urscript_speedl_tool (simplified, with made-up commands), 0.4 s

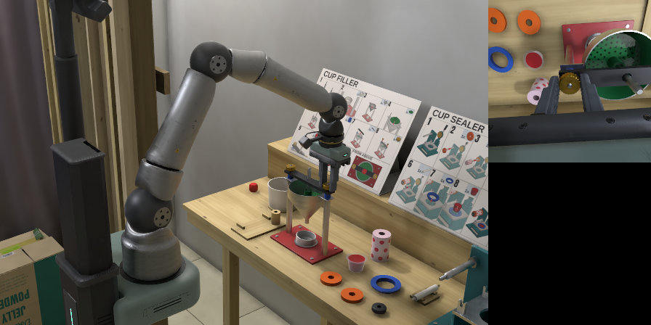R 231 846 1740, 0 100 0, -62 0 78, 27. Camera 1075, 0 41 91, 100 0 0

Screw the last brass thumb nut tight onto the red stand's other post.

speedl(in_tool([0.001, 0.001, 0.000, 0.00, 0.00, 0.00]), a=5)
rq_move(165)
